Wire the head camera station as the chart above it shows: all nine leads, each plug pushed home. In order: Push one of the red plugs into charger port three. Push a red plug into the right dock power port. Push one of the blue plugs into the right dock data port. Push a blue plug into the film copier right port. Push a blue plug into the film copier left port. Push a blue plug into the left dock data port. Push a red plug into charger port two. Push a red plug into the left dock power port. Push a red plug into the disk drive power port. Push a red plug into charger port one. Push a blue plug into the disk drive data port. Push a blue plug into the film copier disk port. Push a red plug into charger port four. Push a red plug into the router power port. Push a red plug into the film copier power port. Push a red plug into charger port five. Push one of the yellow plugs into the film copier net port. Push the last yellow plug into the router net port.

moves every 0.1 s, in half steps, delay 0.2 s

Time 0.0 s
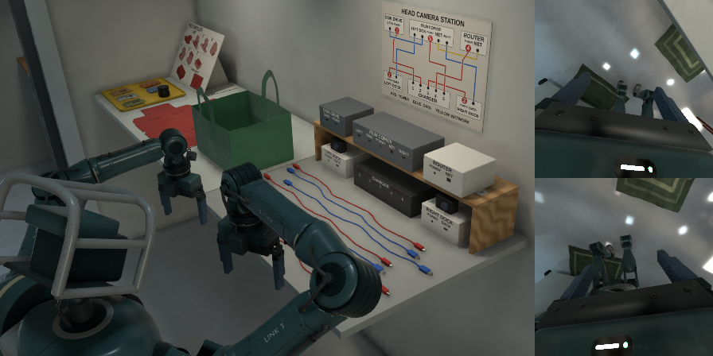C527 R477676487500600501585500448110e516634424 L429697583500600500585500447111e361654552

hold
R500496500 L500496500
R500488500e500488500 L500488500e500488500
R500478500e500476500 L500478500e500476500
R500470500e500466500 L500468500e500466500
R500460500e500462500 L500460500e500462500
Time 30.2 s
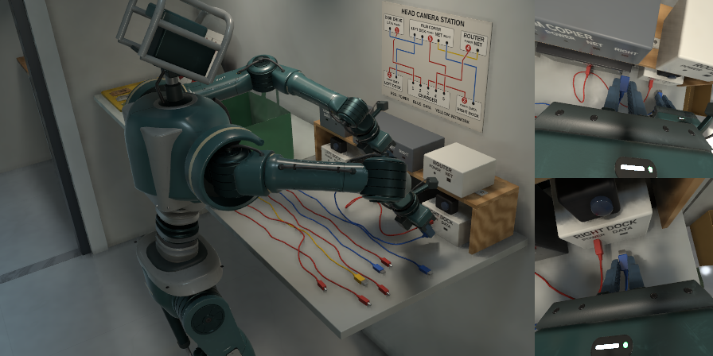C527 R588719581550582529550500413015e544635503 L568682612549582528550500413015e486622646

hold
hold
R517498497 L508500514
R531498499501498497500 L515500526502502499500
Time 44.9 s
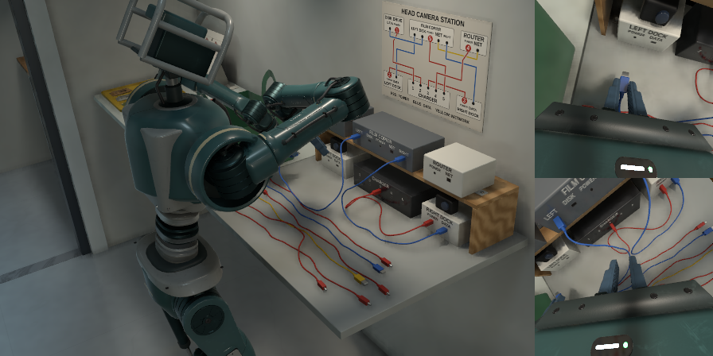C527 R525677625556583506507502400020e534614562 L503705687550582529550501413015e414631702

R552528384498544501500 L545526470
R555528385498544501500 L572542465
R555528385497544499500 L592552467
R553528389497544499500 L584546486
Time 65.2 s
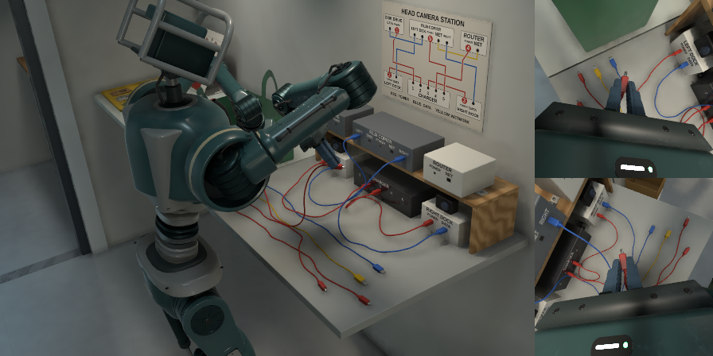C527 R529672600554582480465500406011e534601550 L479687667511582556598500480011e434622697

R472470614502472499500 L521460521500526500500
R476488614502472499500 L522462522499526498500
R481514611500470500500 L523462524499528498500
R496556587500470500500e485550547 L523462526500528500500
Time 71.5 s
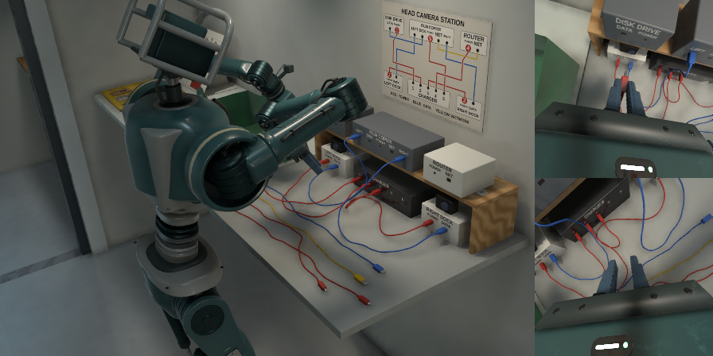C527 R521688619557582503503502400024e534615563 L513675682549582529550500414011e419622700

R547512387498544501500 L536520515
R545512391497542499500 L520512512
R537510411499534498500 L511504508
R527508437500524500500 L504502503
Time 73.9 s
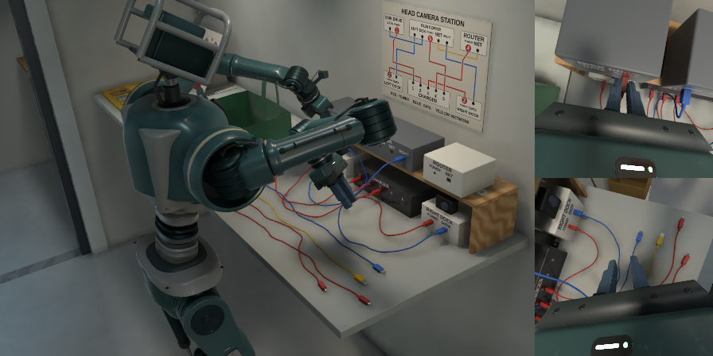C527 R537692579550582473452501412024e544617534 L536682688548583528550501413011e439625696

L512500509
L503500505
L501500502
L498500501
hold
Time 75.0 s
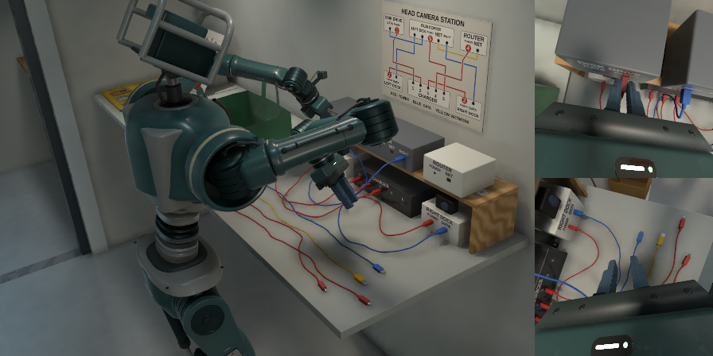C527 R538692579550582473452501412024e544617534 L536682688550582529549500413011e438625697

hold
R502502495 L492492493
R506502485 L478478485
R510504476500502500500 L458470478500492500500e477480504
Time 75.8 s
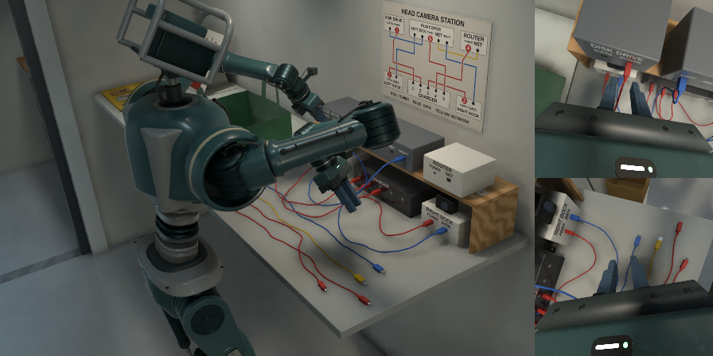C527 R540693575549583472449501414024e545618529 L526677683548581533556500417024e433621698

R516516463500518500500 L412510469498450501500e503494498
R516520466500518500500 L410518479501450502500e503500501
R517522468500516500500 L408528491501450502500e496508505
R517528472500516500500 L410538507498450501500e489514504
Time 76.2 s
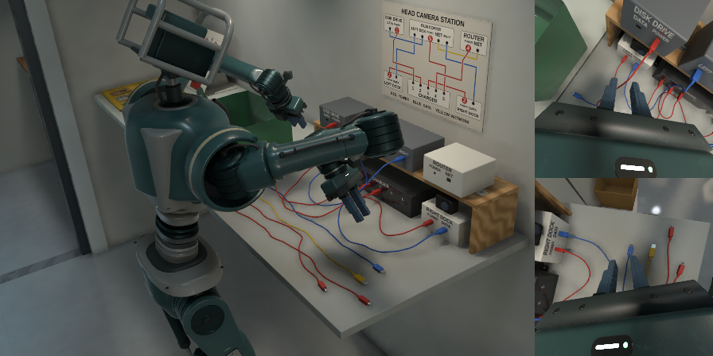C527 R544696566545583466439501420024e545620521 L507676676534582547581499441024e431619698

R515530478500516500500 L417546519498450501500e482522508
R514534481499516498500 L425554530499450503500
R512536484499516498500 L434560534501452502500
R510540490500516500500 L446568535500452500500
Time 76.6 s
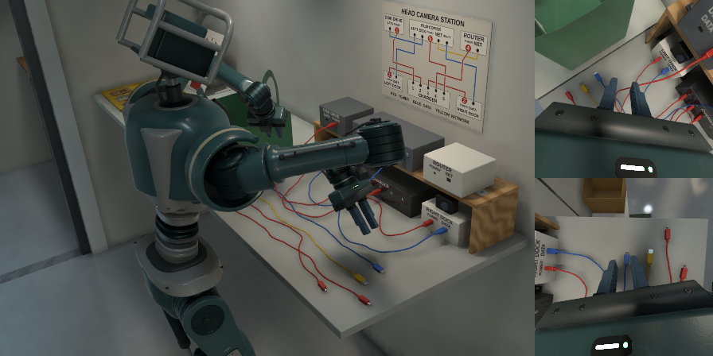C527 R547702560540583461430501429024e546623517 L488684677515582556597499475024e428622699

R508540493500516500500 L457576530500452500500
R507542496500516500500 L471584525501452502500
R506542499500516500500 L486590519500454500500
R505536502500514500500 L496580514500458500500
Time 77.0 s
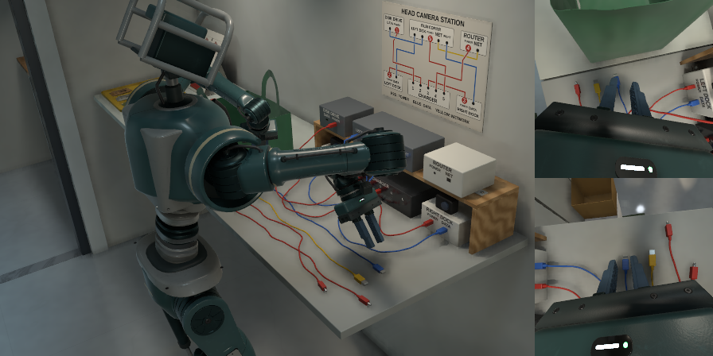C527 R549709557536582456422501437024e546629518 L477697684496582557600499508024e426631701

R503528501500512500500 L501562506500466500500
R501520502501508502500 L502544503499478498500
R501512502e500500509 L502528503499486498500
R500506500500502500500e500500504 L503516501
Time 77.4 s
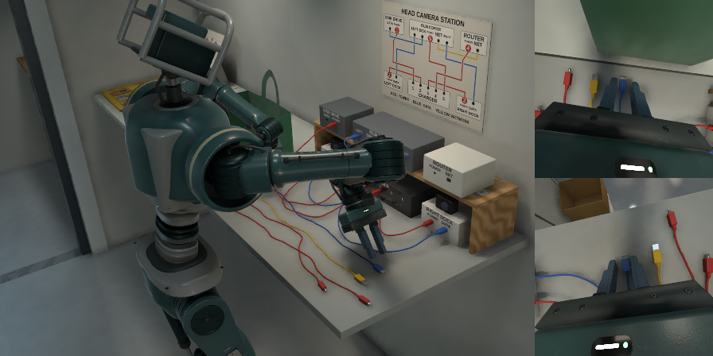C527 R551719557530582452415501448024e547634521 L474716688475581552590500543024e432640699

R502502499e500502500 L502506499500498500500
L500502500
hold
hold
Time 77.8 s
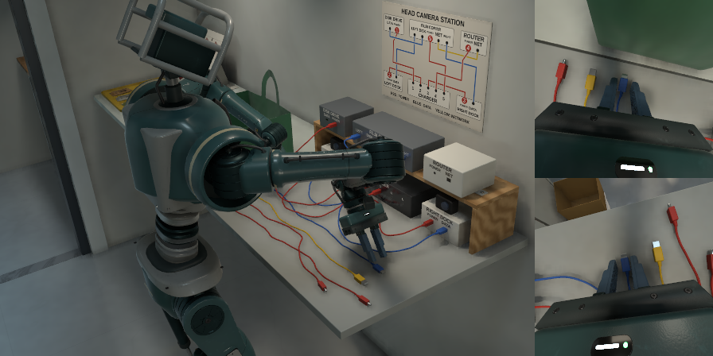C527 R551721557529583451414500450024e547635522 L474721688472582550587500549024e434642698

R499518503 L498514501498498501500
R499534503499502498500 L498526501
R500532500 L498526501
R500522500 L500520500
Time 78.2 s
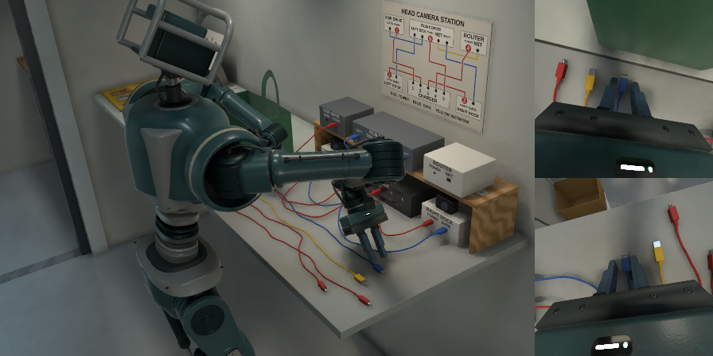C527 R551721557529583451414500450024e547635522 L474721688472582550587500550024e434643698

R500510500 L499510498
hold
L500500500
R500500500502500499476 L500500500500500500476
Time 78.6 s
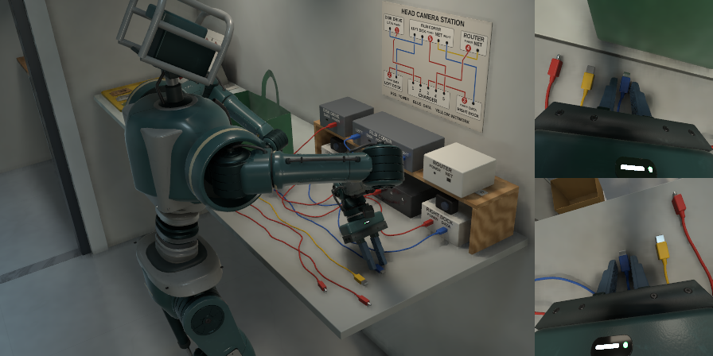C527 R551727558529582451413501450024e547639524 L474726688471582549586500550024e435645698

hold
R500500500500500500500
hold
hold
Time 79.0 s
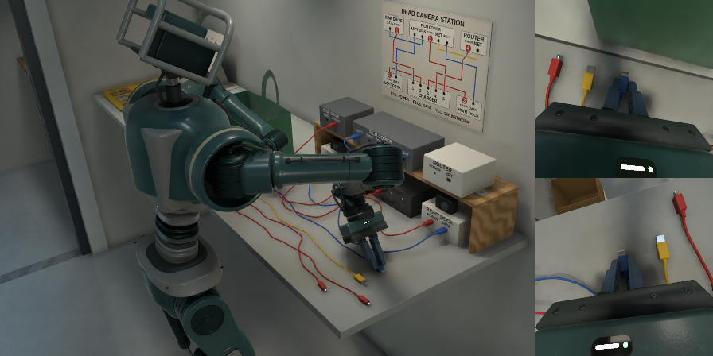C527 R551727558529582451413501450015e547639524 L474726688471582549586500550015e435645698

hold
R484478500 L487484489
R465450503500498500500 L473466476500502500500
R449426510500488500500 L465448467500514500500e477472508
R438410516500476500500 L462434460500526500500e473466508
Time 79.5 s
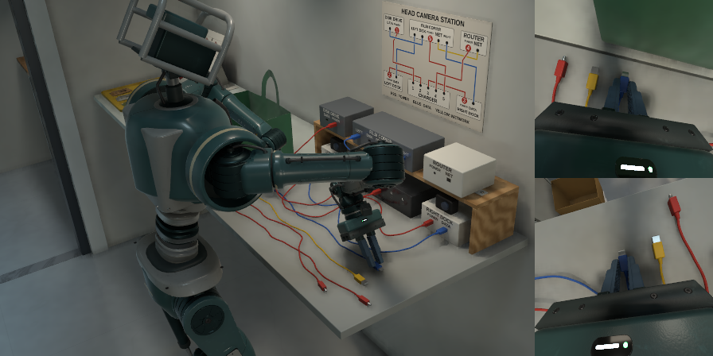C527 R550725558529582451413501450015e547638524 L473725687471582549586501550015e434644698

R438408532498464501500 L468424458500534500500e471462509
R439412550498460501500e494448547 L480416463501540502500
R445420570498458501500e487448571 L502410474499542503500
R451432584500458500500e477442586 L522410486499542503500
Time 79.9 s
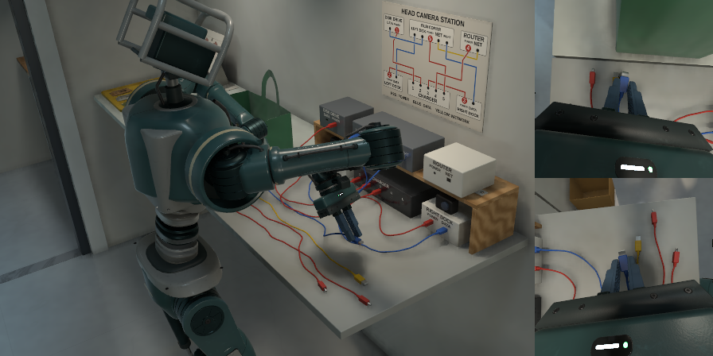C527 R535704563539582459426501433015e547628525 L465708678483582555595500530015e428637700

R456440593500458500500e467440589 L541410496500542500500
R456442598500458500500e466446578 L554410502500542500500
R459444598500458500500 L554420502500542500500
R461444602500456500500 L550430500500542500500
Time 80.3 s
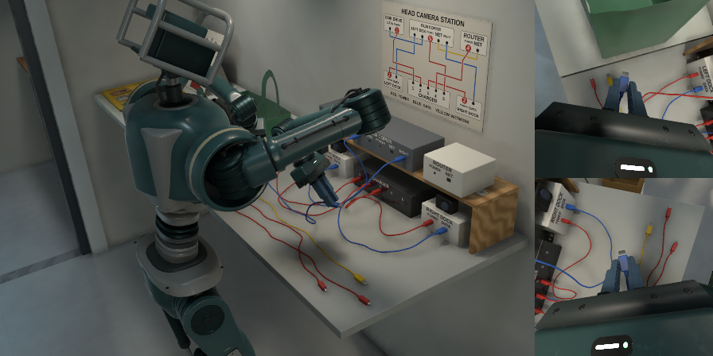C527 R524689582551582473452501412015e542615543 L471688675501582557600500497015e424627700

R471450605500456500500 L554456507500542500500
R489460609501458502500 L563482518502544499500
R519478613501456502500 L576500529502544499500
R549496608502456499500 L584512536499542498500
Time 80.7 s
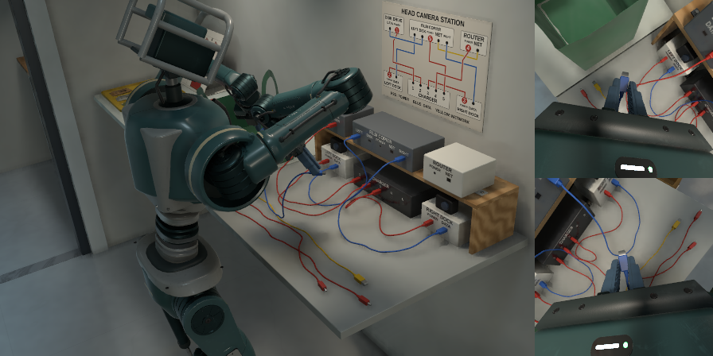C527 R517677605557582491483500401015e534608557 L483675676519582554594501465015e420620700

R570510601502456499500 L589516540499544498500
R579518593502456499500 L590516542500544500500
R583520589502458499500 L589516540500544500500
R582522585503458501500 L587516537499542498500e518506499
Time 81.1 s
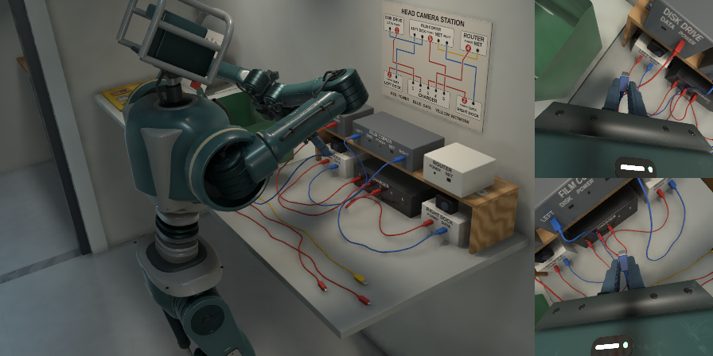C527 R528677629556582510516500401015e533609561 L501678684536582544577501437015e419623700

R569520571503464501500 L570514532499536498500e515502498
R553514551502474499500 L552510524502526499500
R534510532502482499500 L534506516502516499500
R520506519500490500500 L519504510500510500500
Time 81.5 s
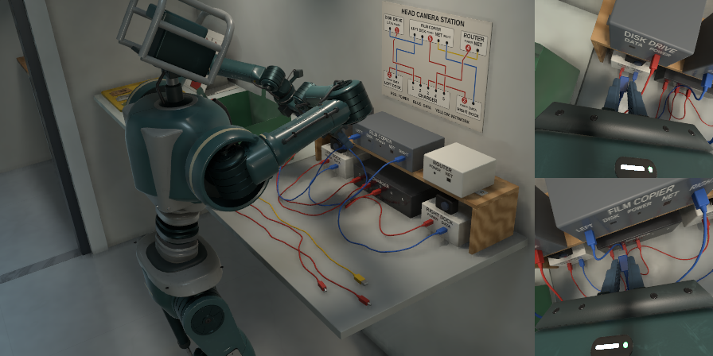C527 R544680646551582526544501410015e535616561 L518681691547582532556501417015e422624700

R511504508500496500500 L509502504
R505502504 L504502500499502498500
hold
hold
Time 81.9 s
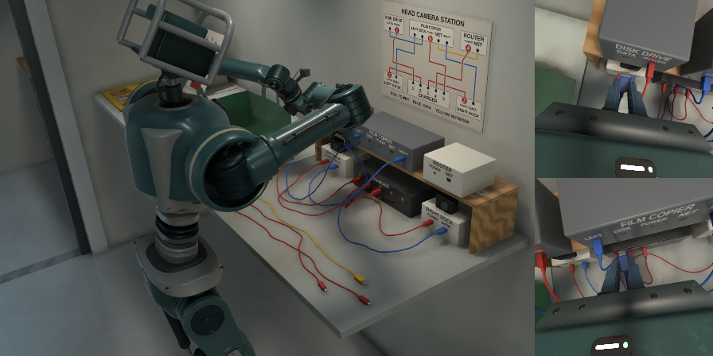C527 R547681650549582529550501413015e535619562 L522681693549582529550501414015e425625700

hold
hold
hold
R518500499498500501500 L508500514
R532498500499500503500 L516498525501500502500
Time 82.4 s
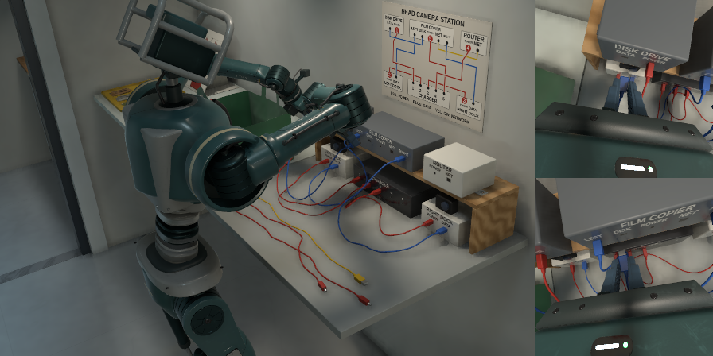C527 R548681650549582530550501413015e535619562 L523681693550582529550500413015e424625700

R530500504 L519498522
R522500506 L517500514500502500500
R516500507 L514500508
R511500508 L514498508
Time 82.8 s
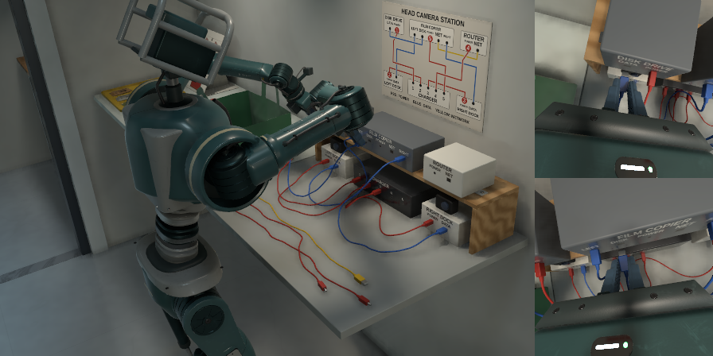C527 R552681650548582529550501413015e536620562 L525681696549582529550501413015e426625700

R511500508 L513500507
R514500508 L514500508
R517500509 L516500512
R520500512 L519500514
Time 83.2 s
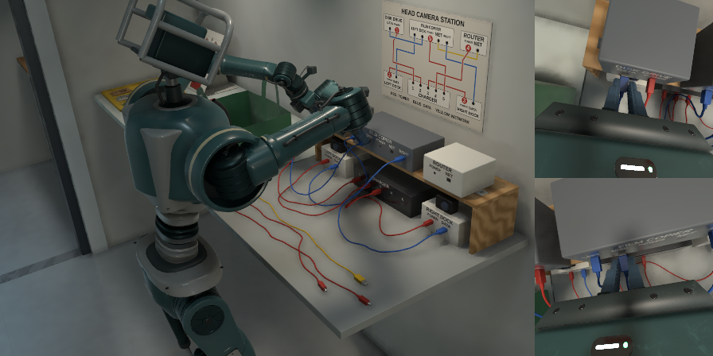C527 R555681652548582529550501413015e535621563 L528681698549582528549501413015e429625699

R523500512 L522502515
R527500515 L525502516
R523500512 L519502514
hold
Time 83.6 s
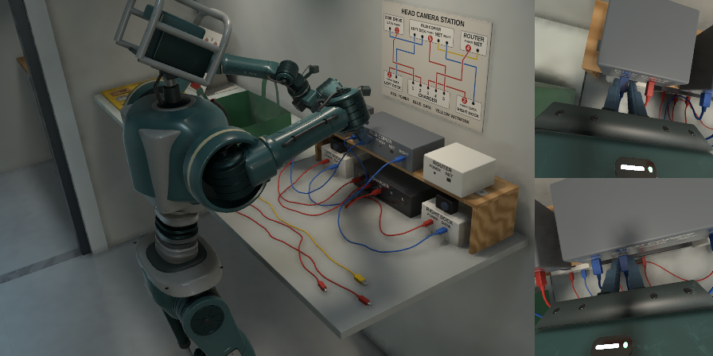C527 R556681652547583528550501413015e535622564 L529681699548583528549501413015e431625699

hold
R512500505 L511502508
R505500502 L502502503
R502500499 L499502503
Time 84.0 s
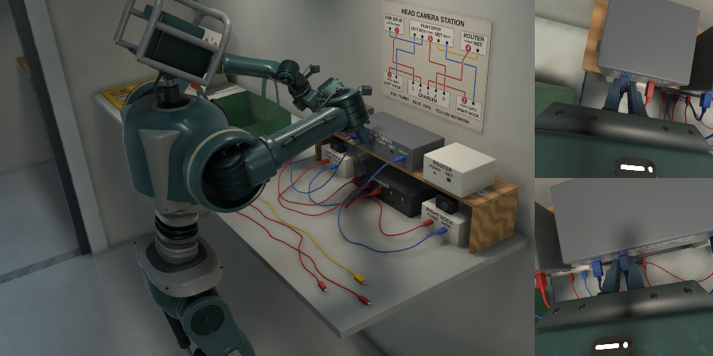C527 R557681653547584528550501413015e535622564 L530681699547584527549501413015e431625699

R499500498 L498500501
L498500501
hold
hold
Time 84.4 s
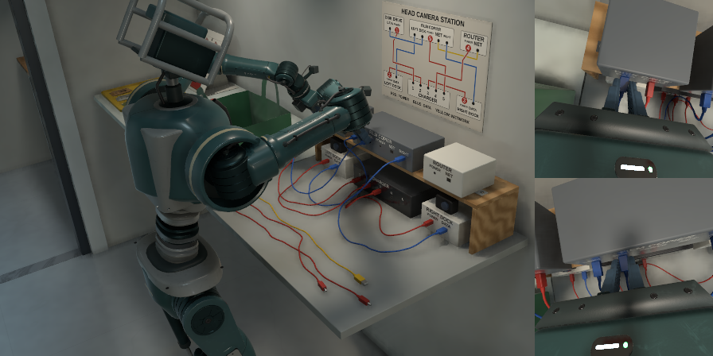C527 R557681653548583529550502413015e535621563 L530681699549582528549500413015e429625699

R499500498498500501510 L498500501500498500510
hold
hold
hold
R489490492 L492494493
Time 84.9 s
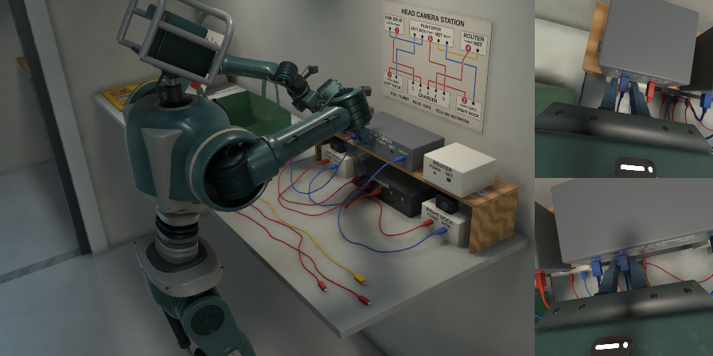C527 R557681653548583529550501413025e535621563 L529681699549582528550500413025e429625699

R471474482 L478480485
R447466463500506500500 L458470478500494500500
R424470441500520500500e497454481 L438470466500482500500e467482502
R412480428500534500500 L425476459500470500500e464480502
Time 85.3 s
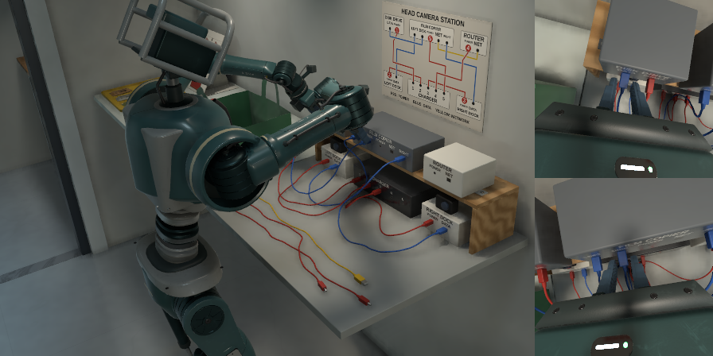C527 R555680651548583529550501413025e536619561 L528680698549582529550501413025e427625700

R409494422499542498500 L418488459500462500500
R413504418497544499495 L416498460500458500495
R417512411498546501500 L416504460498456501500
R431520404500548500500 L416512460499456503500
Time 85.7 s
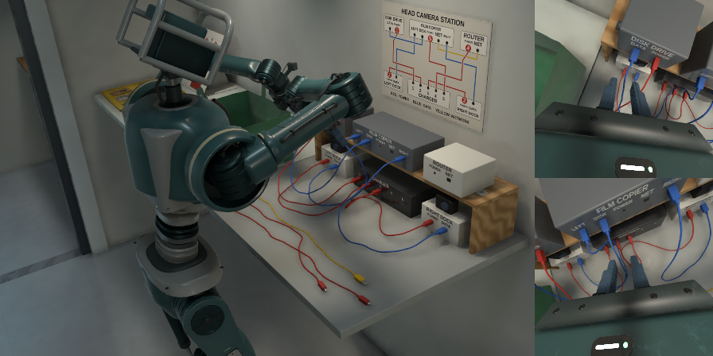C527 R535674636554582518530502405025e534610559 L511674689543582538566500425025e419621700

R446530395500548500500 L415520462501456502500
R467540390498546501500 L417530470501458502500
R484550388498546501500 L417542475499456503500e508508502
R494554387498548501500 L424550483498456501500e510512501
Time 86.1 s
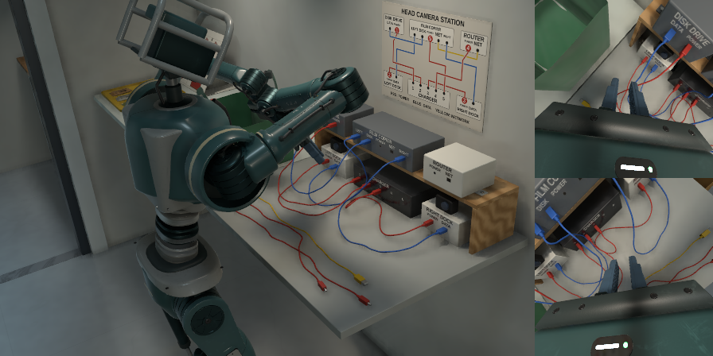C527 R520678615557582499495502400020e533609560 L492676681528582550587500450020e418622700

R499556386498548501500 L435558490500458500500
R499556386497546499500e524528464 L441562496501458502500
R498554389497546499500 L442564498499456503500
R496554390498546501500 L438564495500456500500
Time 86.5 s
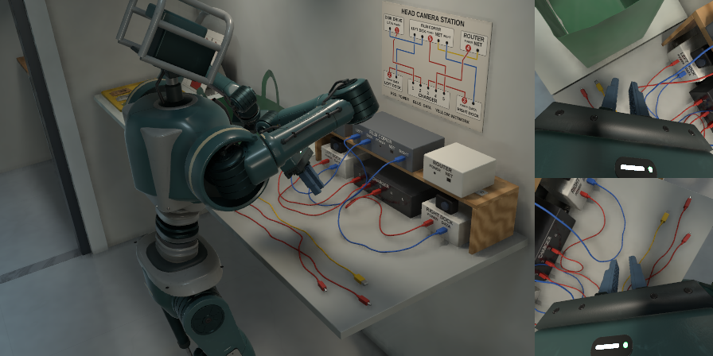C527 R518690590552583479461502408020e538614554 L475687677511582556598500481020e420625701

R497554392498546501500 L434564493500458500500
R495558393500546500500 L429568487500458500500
R493564396500546500500 L424572483500458500500
R488564413500540500500 L436570483500462500500
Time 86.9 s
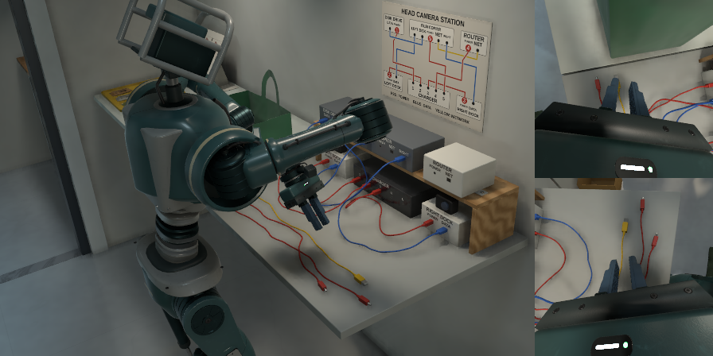C527 R517702565542582461431501427020e544622542 L462701677492582557599500514020e421633701

R488554441500530500500 L464558493500470500500
R490542462498522501500 L484544500500480500500
R494528481498514501500 L497526502500488500500
R495516491500508500500 L498514501498494501500
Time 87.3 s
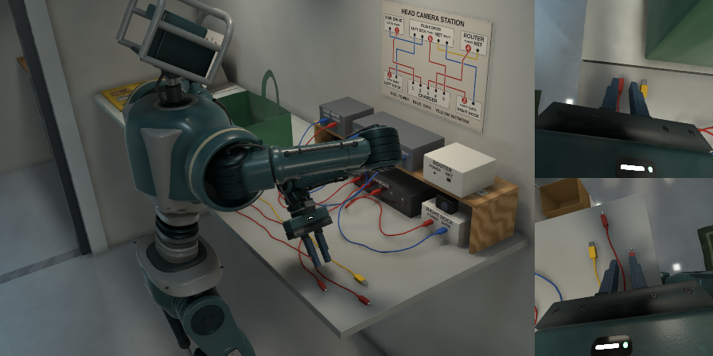C527 R515715548529583452414501449020e547632529 L449715674477582553592500539020e420643701

R498508497 L500506500e504496500
L500502500500498500500
R500500500500500500500
hold
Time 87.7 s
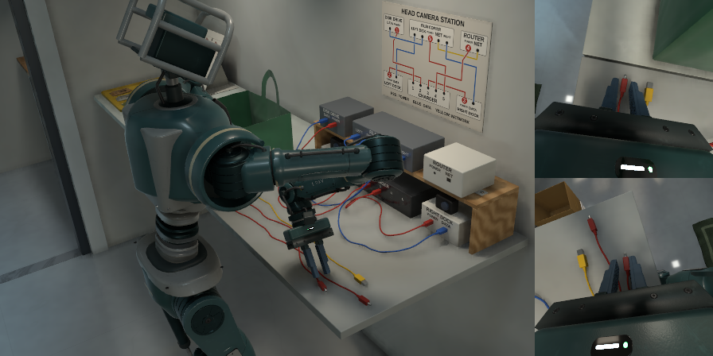C527 R514720544524582449409501458020e547636528 L448720674473582551588501547020e421644701

hold
R497508499500506500500 L501508502
R497516499500510500500 L503518505
R500522500 L502524503
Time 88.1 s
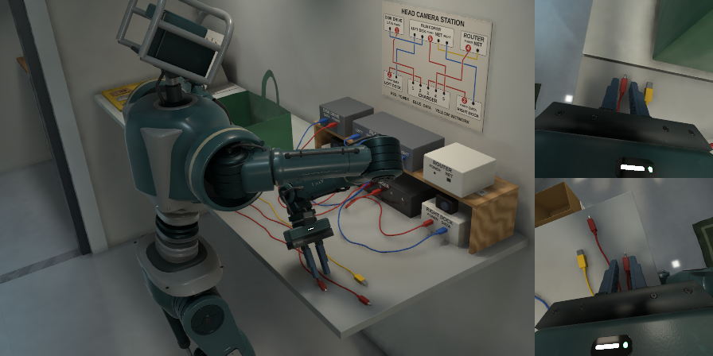C527 R514720544524582448409501459020e547636528 L448720674472582551588500547020e422644701

R500524500e499524498 L501524502
R500522500e500528491 L500522500
R500518500e498526492 L500518500
L500510500
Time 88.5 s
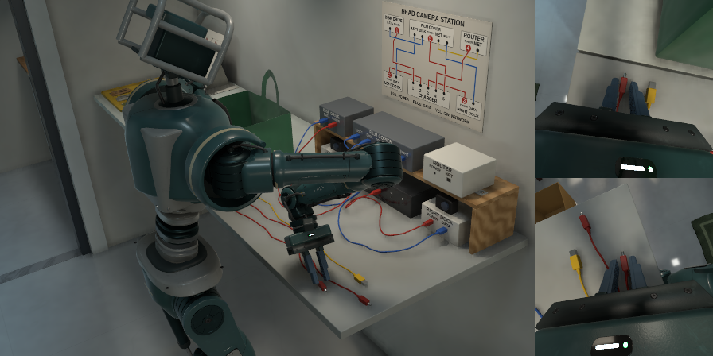C527 R514725543522582447407500462020e547640528 L448726675472582551588501547020e423646700

hold
hold
R500500500500500500480 L500500500500500500480
hold
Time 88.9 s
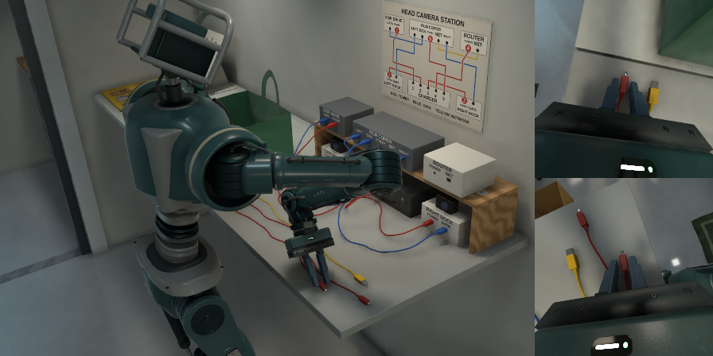C527 R514727544522582448407501462020e547643527 L448727675472582551588500547020e423647700

hold
hold
hold
hold
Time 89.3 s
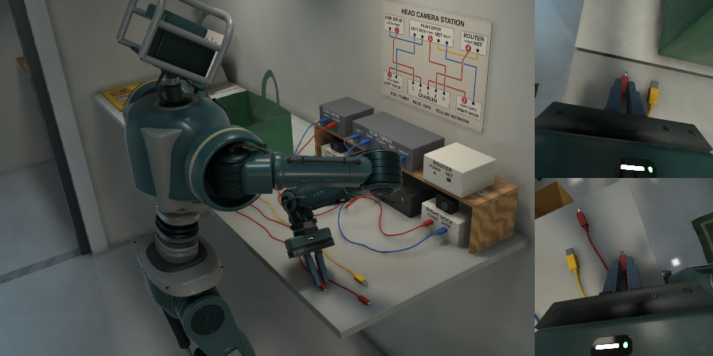C527 R514727544522582447407501462011e547643527 L448727675472582551588500547011e423647700

R502484503 L506472499
R507464508 L513438499500502500500
R511444512500490500500 L518410499500508500500
R513432516500480500500 L525390500500516500500
R514428517500474500500 L542386497500524500500
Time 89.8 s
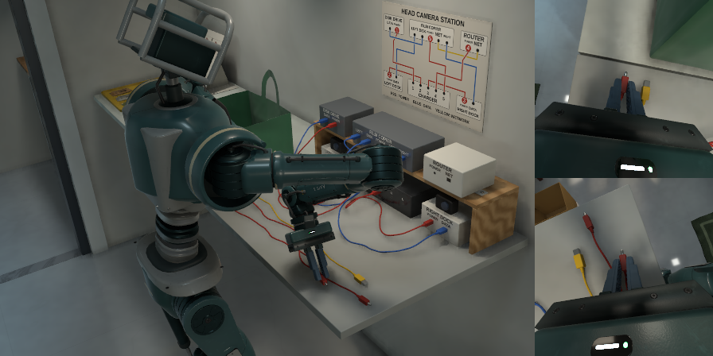C527 R515722545523582448408501461011e547640526 L450718675473582551589500546011e422644701

R516428516500470500500 L556392490500528500500e538410490
R523428521500468500500 L565404469500530500500e571390476
R531430526499468498500 L569420448501530502500e586400466
R537434530497468499500 L577442437500530500500e597414448
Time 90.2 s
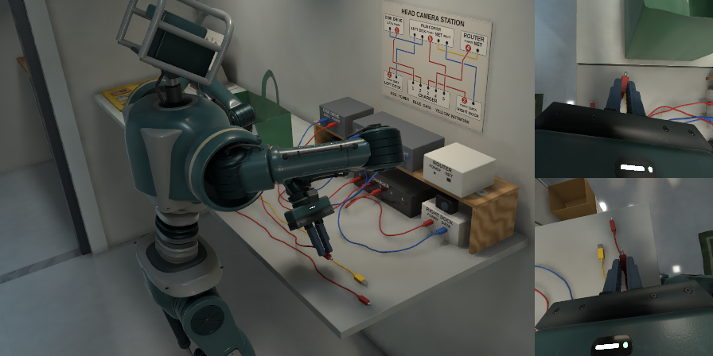C527 R518705549533583455418501442011e547629525 L460694673484582555596500528011e424630701

R543434531498468501500 L591454433500530500500e598432441
R542438530500468500500 L596460431500530500500e589446437
R539442529502466499500 L595462429499530498500e575448433
R535448526500466500500 L595462431499530498500e563460436
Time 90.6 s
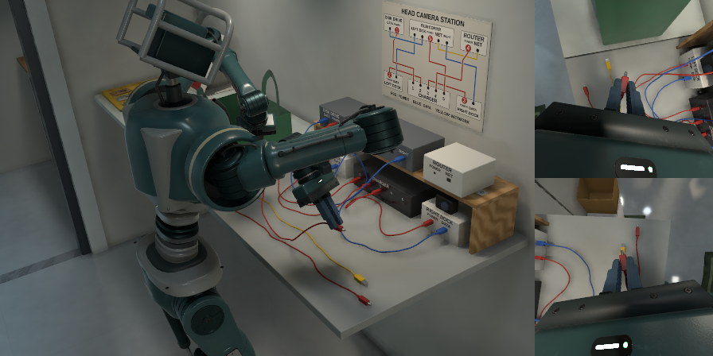C527 R527690555544582463435501424011e545617521 L478681658496582558600501506011e445610690

R534450524500468500500 L595460431499530498500e557476441
R541452528500468500500 L596460431499530498500e551484444
R548454533502468499500 L596462431500530500500e549488441
R551456534500468500500 L595462431500530500500e543492442
